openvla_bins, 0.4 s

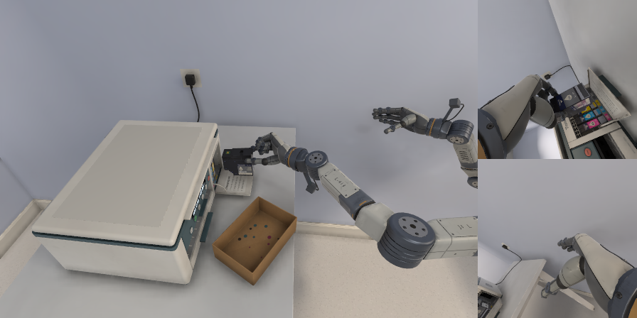R 494 -132 988, -97 16 20, 4 -67 74, 96, tips 15 -12 123, 21 106 124, 4 106 125, -13 107 122, -28 104 102. L 34 -11 877, -95 15 26, -10 65 -75, 17, tips 16 -25 124, 15 -70 125, 7 -44 64, -10 -42 57, -22 -41 51. Camera 1448, -7 -75 -65

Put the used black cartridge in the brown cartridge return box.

128 128 128 128 128 128 255 128 128 128 128 128 128 128 128 128 128 128 128 128 128 128 138 152 63 126 109 114 7 128 128 128 128 128 128 128 128 128 127 127 127 128 128 128
